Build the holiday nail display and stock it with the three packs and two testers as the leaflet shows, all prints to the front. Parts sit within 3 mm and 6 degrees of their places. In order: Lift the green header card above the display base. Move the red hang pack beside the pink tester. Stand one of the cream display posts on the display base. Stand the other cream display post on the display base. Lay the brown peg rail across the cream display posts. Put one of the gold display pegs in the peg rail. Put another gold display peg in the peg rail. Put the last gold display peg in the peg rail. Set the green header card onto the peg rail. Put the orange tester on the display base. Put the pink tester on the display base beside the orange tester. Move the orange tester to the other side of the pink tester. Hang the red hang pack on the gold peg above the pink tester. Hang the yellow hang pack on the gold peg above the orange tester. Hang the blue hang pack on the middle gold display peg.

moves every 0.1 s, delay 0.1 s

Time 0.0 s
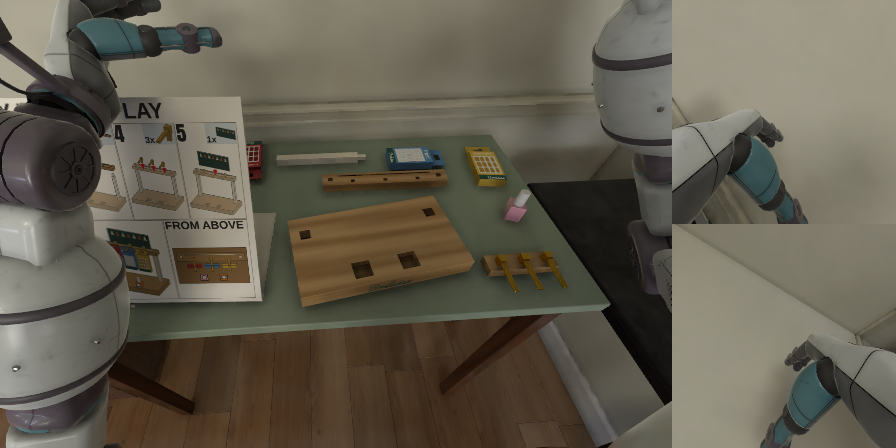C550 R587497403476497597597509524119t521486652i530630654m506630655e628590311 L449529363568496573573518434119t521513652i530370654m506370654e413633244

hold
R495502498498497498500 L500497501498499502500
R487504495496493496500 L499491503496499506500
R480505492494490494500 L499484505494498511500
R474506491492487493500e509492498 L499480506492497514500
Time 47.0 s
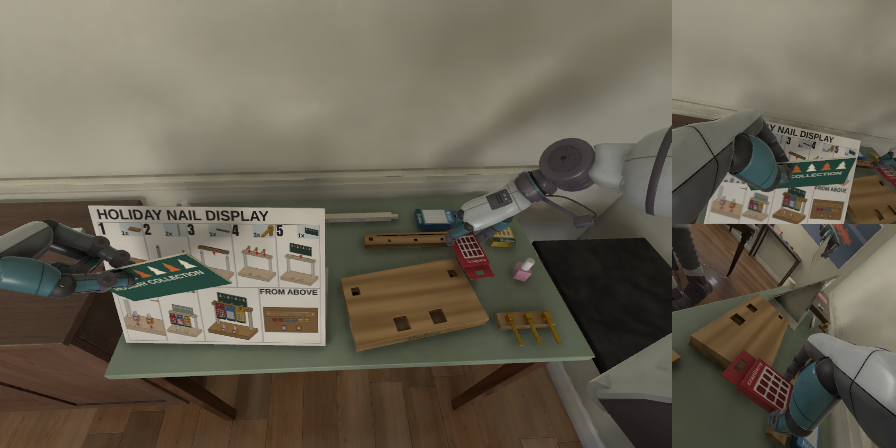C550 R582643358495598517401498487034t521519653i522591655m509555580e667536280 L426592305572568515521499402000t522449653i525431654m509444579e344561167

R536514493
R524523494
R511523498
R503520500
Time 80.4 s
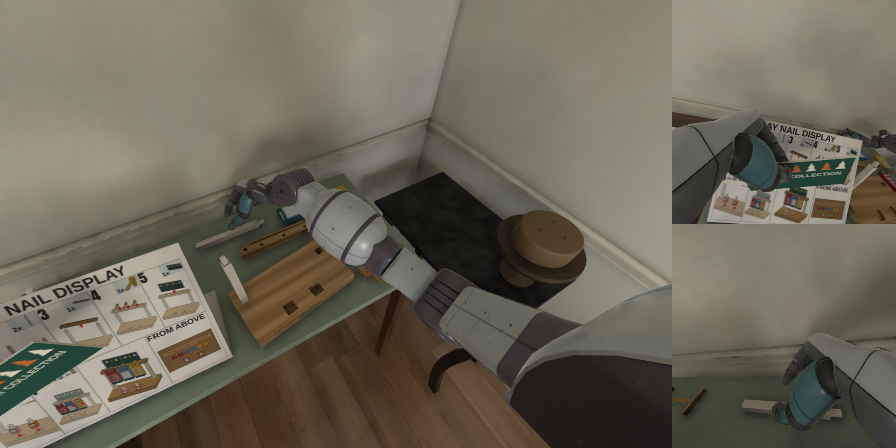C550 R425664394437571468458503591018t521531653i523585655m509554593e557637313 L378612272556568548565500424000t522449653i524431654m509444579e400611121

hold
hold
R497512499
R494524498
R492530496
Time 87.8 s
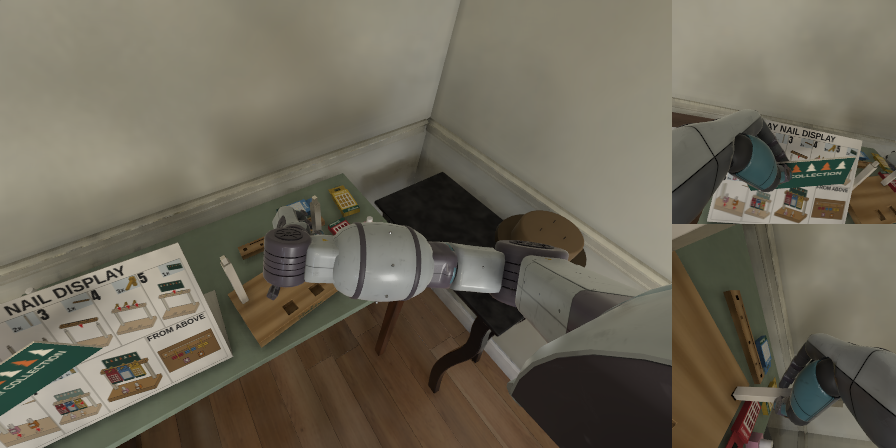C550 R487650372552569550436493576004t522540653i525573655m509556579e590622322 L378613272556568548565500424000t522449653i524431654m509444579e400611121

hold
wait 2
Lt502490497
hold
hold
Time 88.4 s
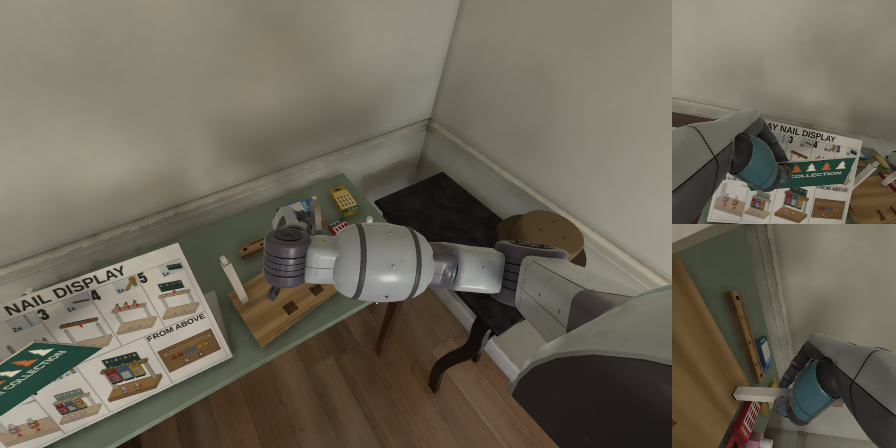C550 R487650371552569550436493576004t522540653i525573655m509556579e590622322 L378613272556568548565500424000t522449653i525431654m509444579e400611121

R500501500
R500503500
R500504500
R500504500
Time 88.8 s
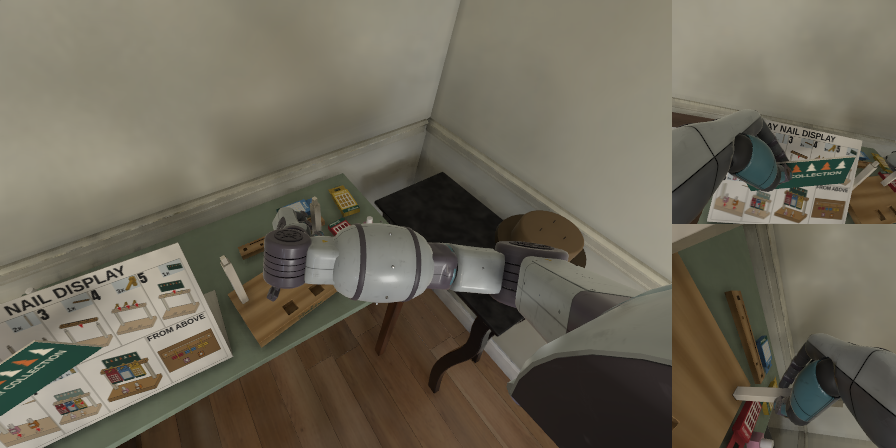C550 R487651371552569550436493576004t522540653i525573655m509556579e590622322 L378613272556568548565500424000t522449653i525431654m509444579e400611121

hold
hold
hold
R501502501500500499500
hold
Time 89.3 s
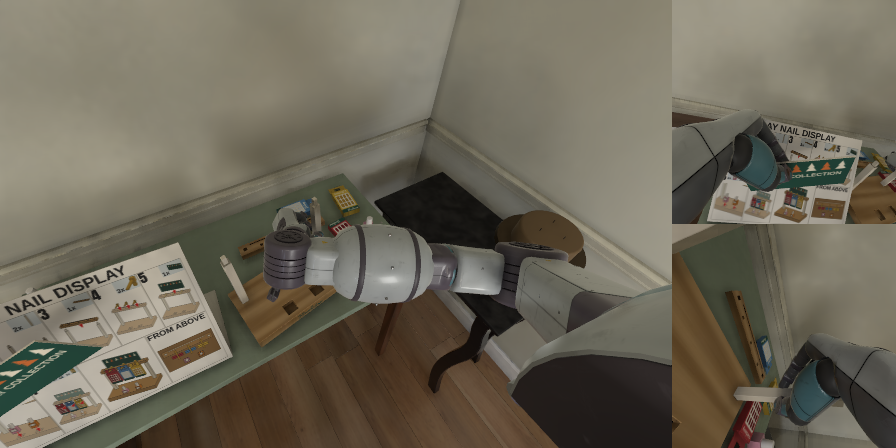C550 R487651372552569551436493576004t522540653i524573655m509556579e590622322 L378613272556568548565500424000t522449653i525431654m509444579e400611122

hold
hold
R500507500e500500501
R500511500501501499500e499501500
R500513500
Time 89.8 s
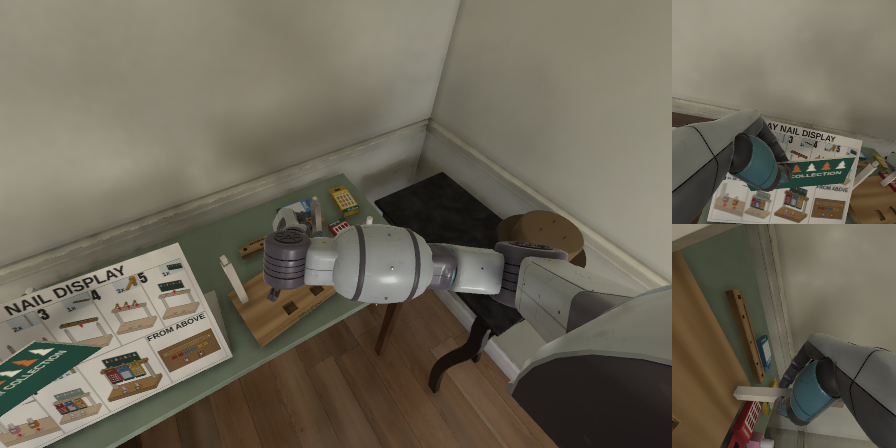C550 R487652372552568551436493576004t521540653i524573655m509556579e590622322 L378612272556568548565500424000t522449653i525431654m509444579e400611122

R500512500501501499500
hold
R500504500
R500502500
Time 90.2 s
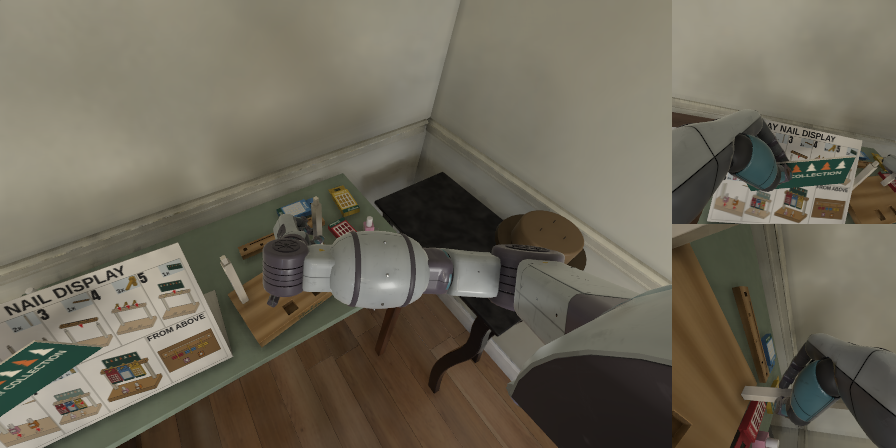C550 R487656371554567551437493577004t521540653i524573655m509556579e589623321 L378613272556568548565500424000t522449653i525431654m509444579e400611121

hold
hold
R500502501500499499500
R499503501500499498500
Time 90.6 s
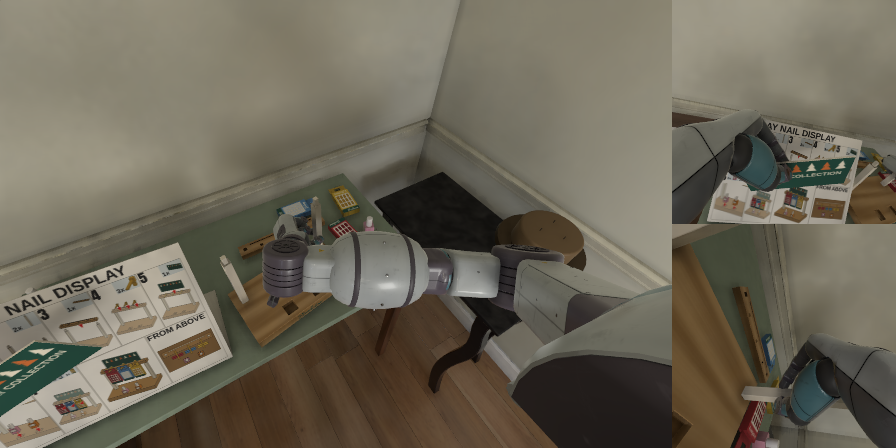C550 R487656371554567551437492577004t521540653i524573655m509556579e589623321 L378612272556568548565500424000t522449653i525431654m509444579e400611122

hold
hold
hold
R501503501499500500500
R501503502498500500500
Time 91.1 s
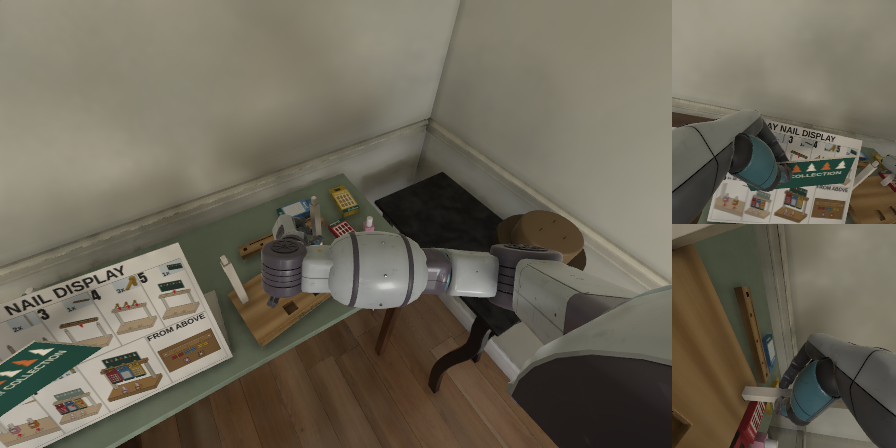C550 R487656372555566552436493576004t521540653i524573655m509556579e588623322 L378613272556568548565500424000t522449653i525431654m509444579e400611122

hold
hold
hold
R500499500
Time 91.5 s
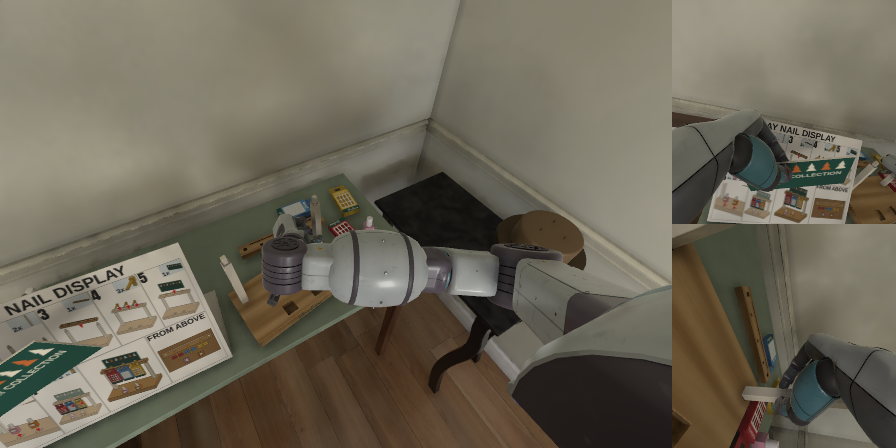C550 R487656372555567551436494576004t521540653i524573655m509556579e588623322 L378612272556568548565500424000t522449653i525431654m509444579e400611122

R500497500
R500497499502501500500
R500499498504501499500
hold
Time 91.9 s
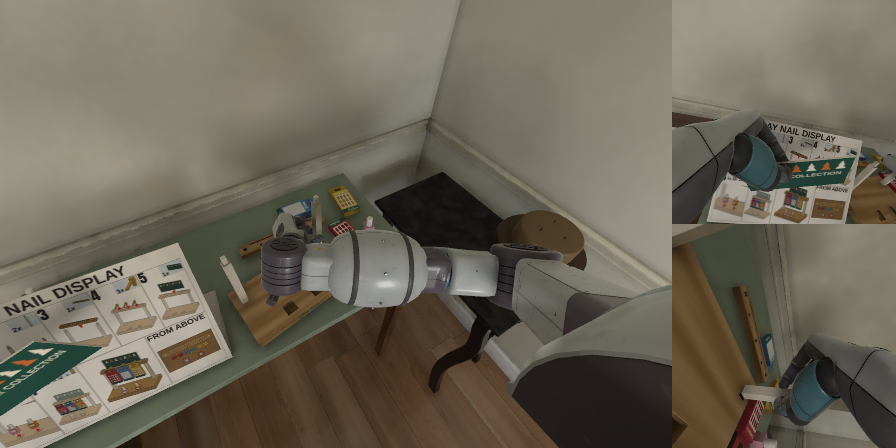C550 R487655371555566551436493577004t522540653i525573655m509556579e588623321 L378612272556568548565500424000t522449653i525431654m509444579e400611121

hold
hold
hold
hold
R501500500500499499500
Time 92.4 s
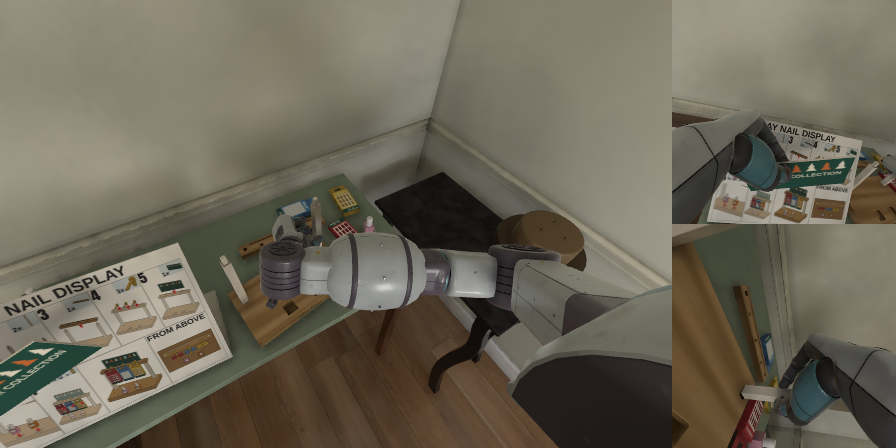C550 R487655371556564553436493577004t522540653i525573655m509556579e588623321 L378612272556568548565500424000t522449653i525431654m509444579e400611121

R502499500499498498500
R501499500499499498500
R500500500
hold
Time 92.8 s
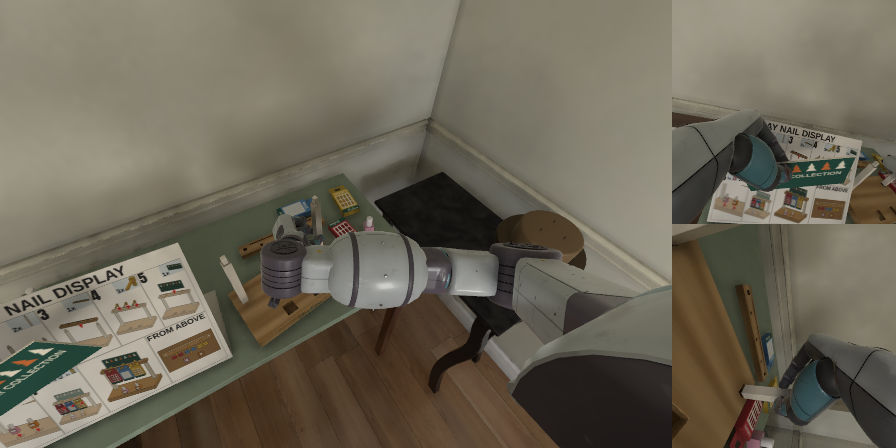C550 R487655371556564553435495576004t522540653i525573655m509556579e588623322 L378612272556568548565500424000t522449653i525431654m509444579e400611121

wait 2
R500501500
R499501500499500500500
R499501500
hold
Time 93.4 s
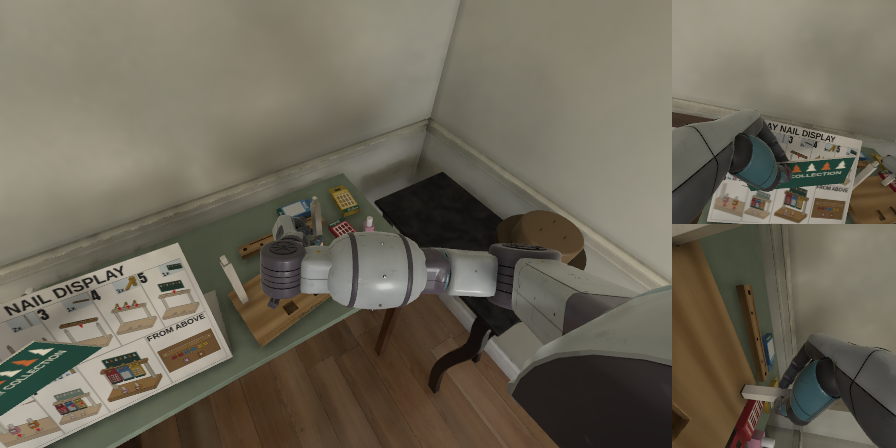C550 R487655371556564552435495576004t522540653i525573655m509556579e588623322 L378612272556568548565500424000t522449653i525431654m509444579e400611121

hold
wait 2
R500503500
R500505500
R500504499500499500500
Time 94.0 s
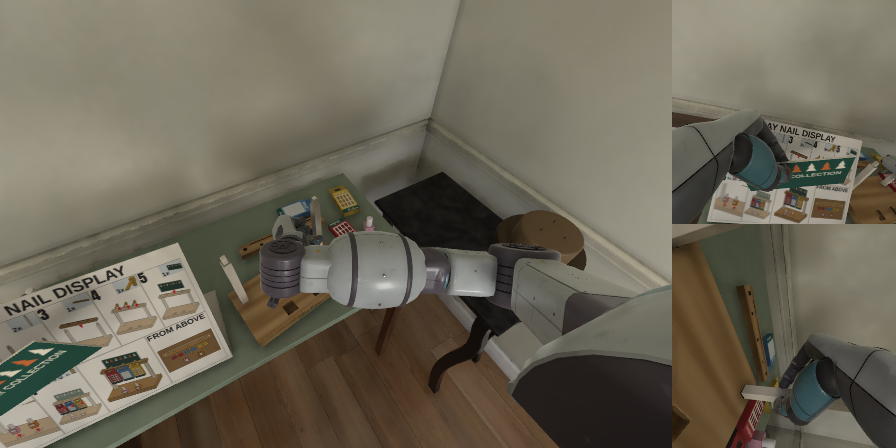C550 R487656371556564552435495576004t522540653i525573655m509556579e588623322 L378612272556568548565500424000t522449653i525431654m509444579e400611121

hold
hold
hold
hold
R500505500
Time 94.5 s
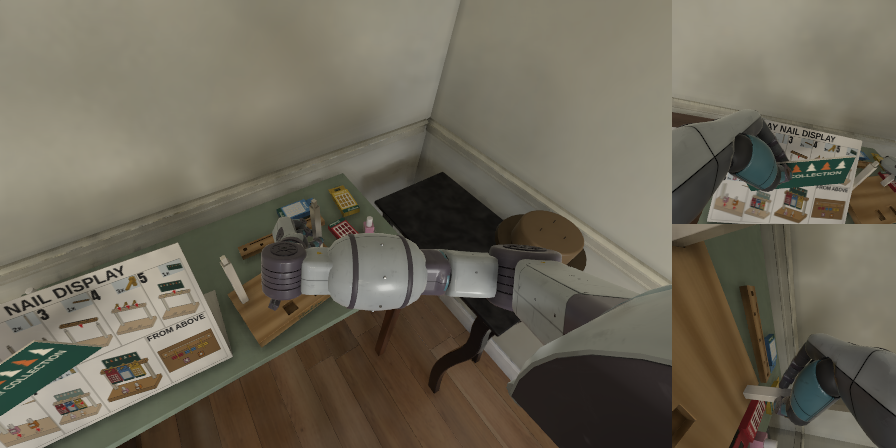C550 R487657371556564553434495575004t522540653i525573655m509556579e588623321 L378612272556568548565500424000t522449653i525431654m509444579e400611121

R501509500499500501500
R501511500499499501500
R501509501e503498500
R500506500
